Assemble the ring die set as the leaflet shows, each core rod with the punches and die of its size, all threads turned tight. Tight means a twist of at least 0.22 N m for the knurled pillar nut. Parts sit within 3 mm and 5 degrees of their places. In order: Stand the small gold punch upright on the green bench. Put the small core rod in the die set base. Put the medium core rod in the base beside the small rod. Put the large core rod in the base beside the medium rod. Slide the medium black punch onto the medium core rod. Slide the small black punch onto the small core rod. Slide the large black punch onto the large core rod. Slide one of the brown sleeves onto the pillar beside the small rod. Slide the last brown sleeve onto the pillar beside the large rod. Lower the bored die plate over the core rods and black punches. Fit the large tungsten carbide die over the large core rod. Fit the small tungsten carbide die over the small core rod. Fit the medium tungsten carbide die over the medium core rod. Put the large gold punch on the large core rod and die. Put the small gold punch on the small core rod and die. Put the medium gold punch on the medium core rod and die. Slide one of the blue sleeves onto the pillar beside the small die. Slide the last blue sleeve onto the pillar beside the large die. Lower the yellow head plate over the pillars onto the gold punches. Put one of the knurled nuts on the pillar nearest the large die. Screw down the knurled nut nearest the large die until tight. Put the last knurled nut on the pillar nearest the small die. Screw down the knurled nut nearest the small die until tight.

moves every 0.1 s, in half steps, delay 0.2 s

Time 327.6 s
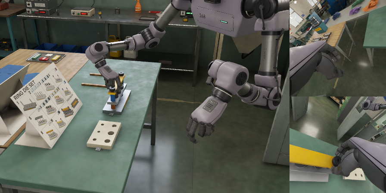C528 R453673603500600500589499454040t515519624i523574625m505574625r489540566l473538559e503612638 L544633443500600500581500559036t515479624i523428625m505428626r489460566l473463559e618627499

R501500499500518500500t500508500i499492500m500492500
R501500501500552500500t500510500i499490500m500490500
R501500501499586501500t500505500i500498500m500499500
R503500503499608501500t502511497i500496498m500497498r500500499l500500499
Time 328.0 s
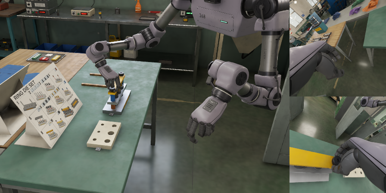C528 R453673602500600500584500446029t515524624i522568625m505568625r489540566l473538559e504612639 L544633443500600500581500559036t515479624i523428625m505428626r489460566l473463559e618627499

R501500501499612501500t504524492i499489496m500490495r500500497l500500497
R503500500497612500500t505532488i499483495m500484493
R503500500496610501500t505530488r500500497l500500497
R503498500497608503500t505531488i498481494m500482493r500500497l500500498
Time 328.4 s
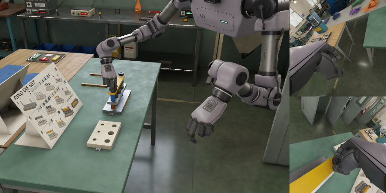C528 R453674602500600502525502403026t514527624i522568625m505568625r489541564l473538557e511604659 L544633443500600500581500559036t515479624i523428625m505428626r489460566l473463559e618627499

R503498497497600503500t506531488l500500498
R503496497497600503500r500500497l500500498
R503496497497604503500
R503496497500608503500r500501497l500501498
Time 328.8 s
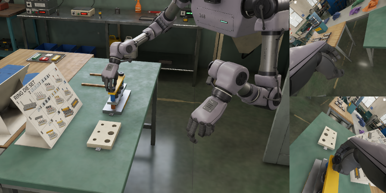C528 R453674602501600501461501408025t513528624i522568625m505568625r489541561l473538555e523600670 L544633443500600500581500559036t515479624i523428625m505428626r489460566l473463559e618627499

R500496497500608503500
R500496497500612503500
R499496499501612501500r500501499l500501499
R499496499501612501500
